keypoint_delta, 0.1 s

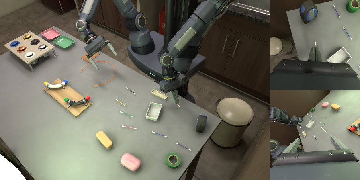R -202 736 867, 54 50 -68, -84 43 -35, 110. L 139 845 669, 21 90 -39, -88 0 -47, 1. Camera 901, -5 75 66, 100 7 0

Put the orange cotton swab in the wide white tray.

R500500499500500501500500501 L490493497486501498480501489
